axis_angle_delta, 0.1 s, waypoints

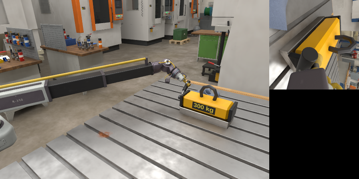R 917 -700 128, -2 -87 -50, -1 -50 87, 40. Camera -69 -1089 568, 70 58 -41, 63 -78 -3

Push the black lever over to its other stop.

position: 1.0 0.2 -0.9; rotation: 0.88 0.47 0.05 0.7
